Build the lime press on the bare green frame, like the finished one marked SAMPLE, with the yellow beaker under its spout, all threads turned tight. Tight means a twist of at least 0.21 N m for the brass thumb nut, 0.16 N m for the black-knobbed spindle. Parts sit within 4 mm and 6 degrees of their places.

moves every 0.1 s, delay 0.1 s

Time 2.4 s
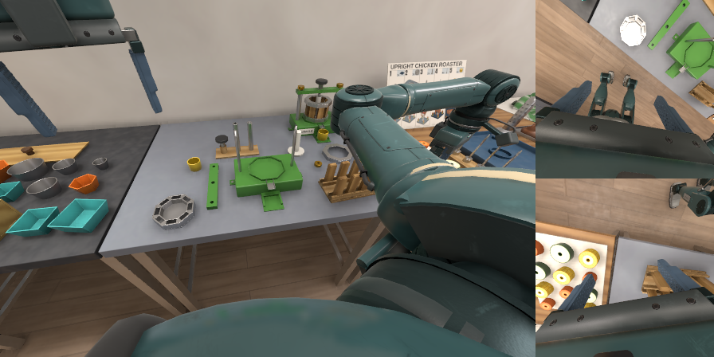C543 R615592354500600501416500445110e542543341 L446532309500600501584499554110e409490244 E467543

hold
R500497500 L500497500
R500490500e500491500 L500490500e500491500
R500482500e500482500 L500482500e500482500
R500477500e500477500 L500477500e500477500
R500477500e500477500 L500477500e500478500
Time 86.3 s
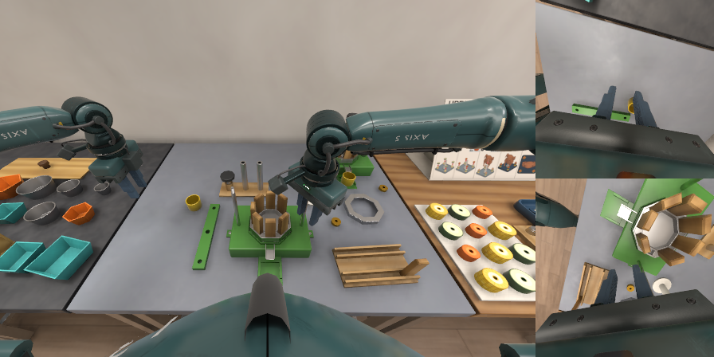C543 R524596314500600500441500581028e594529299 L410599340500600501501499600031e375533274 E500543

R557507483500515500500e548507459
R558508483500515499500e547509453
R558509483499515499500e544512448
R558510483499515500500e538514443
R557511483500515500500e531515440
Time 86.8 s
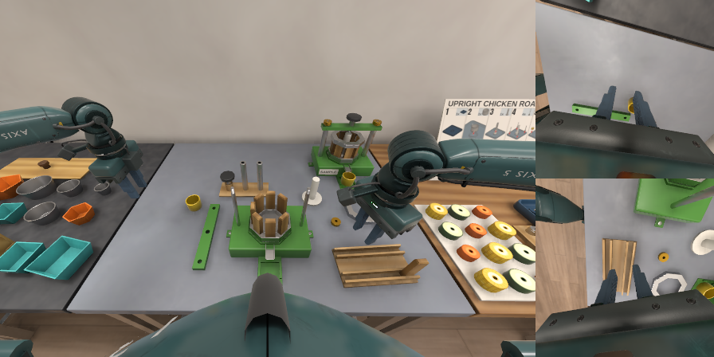C543 R555601305499600500466500594028e620533275 L410599340500600501501499600031e375533274 E500543

R556511484500515499500e526516438 Le500499500
R553510485500514499500
R547509486500513499500
R534507490500509499500
R521504494500505500500
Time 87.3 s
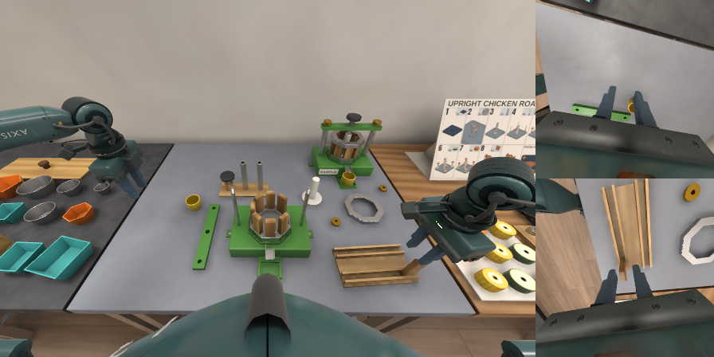C543 R583606297499600500491499600028e632541243 L410599340500600501501499600031e375533274 E500543

R510502498500503500500
hold
hold
hold
hold
R500508500
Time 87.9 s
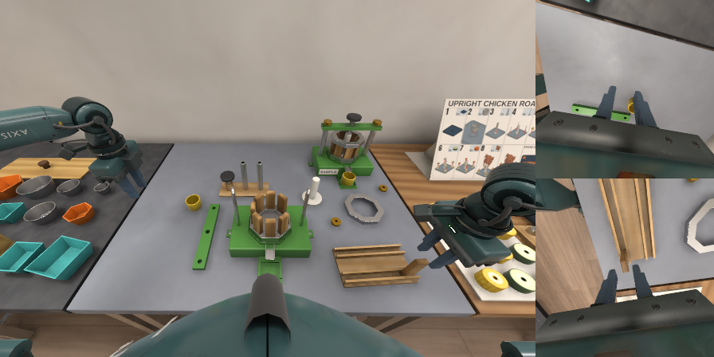C543 R587607296499600501495499600028e633543236 L410599340500600501501499600031e375533274 E500543

R499517500
R499519500
R500516500
R500510500
hold
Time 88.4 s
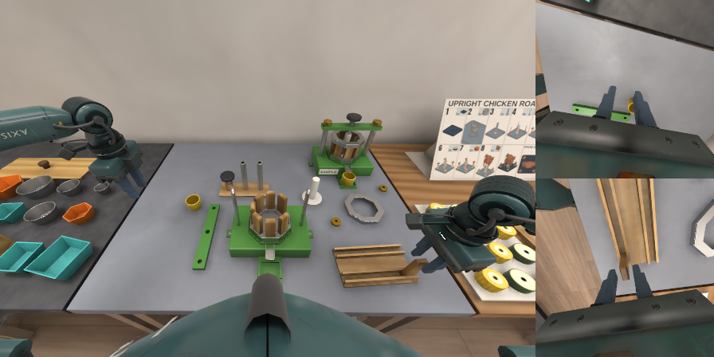C543 R586614296499600500495500600028e633543238 L410599340500600501501499600031e375533274 E500543

hold
hold
R500500500499500500472
hold
hold
hold
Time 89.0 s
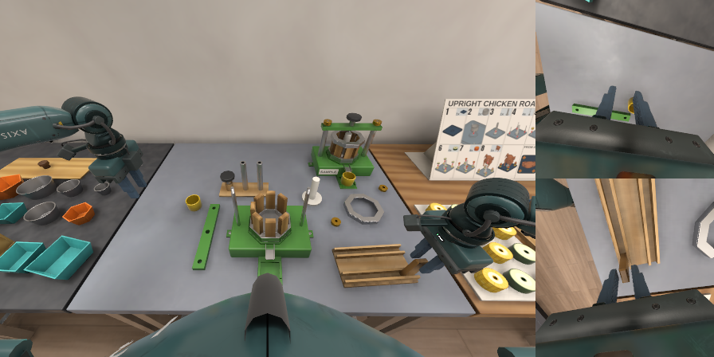C543 R586615296500600500495500600019e633543239 L410599340500600501501499600031e375533274 E500543

hold
hold
R500495500
R500486500501500500500
R495474499501502500500
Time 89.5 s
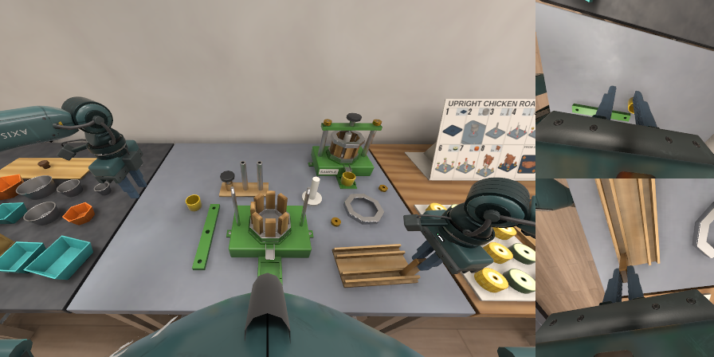C543 R586614296500600500495500600011e633543239 L410599340500600501501499600031e375533274 E500543

R486464497500507500500
R474460495500513500500
R462460493500519500500
R453463493499523500500e493481540
R448466494499526500500e488472549
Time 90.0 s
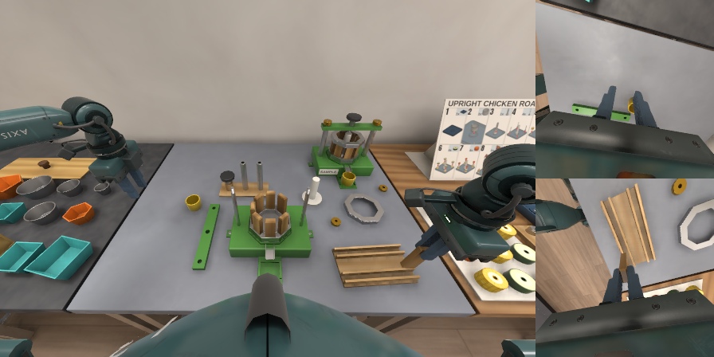C543 R576596294500600501513499599011e632540243 L410599340500600501501499600031e375533274 E500543

R446469497499528500500e481467554
R446471502500530501500e471466555
R445473509500532501500e464465554
R445476516500534501500e457465551
R447480525500534501500e454471545
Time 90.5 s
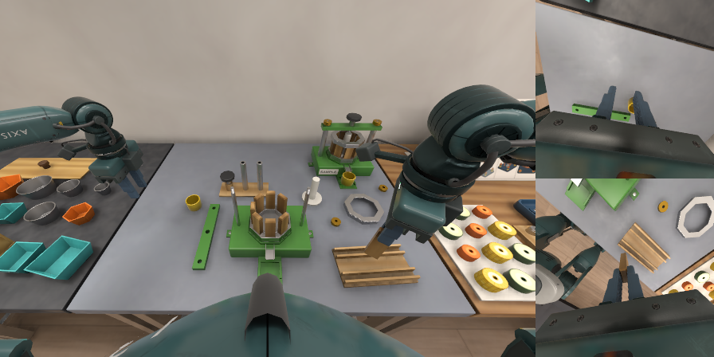C543 R548579294500600500561500580011e619523272 L410599340500600501501499600031e375533274 E500543

R450485534500534501500e453476538
R454492541500534501500e452483533
R458500546500533501500e455490529
R464513546501530501500
R470527544501527500500
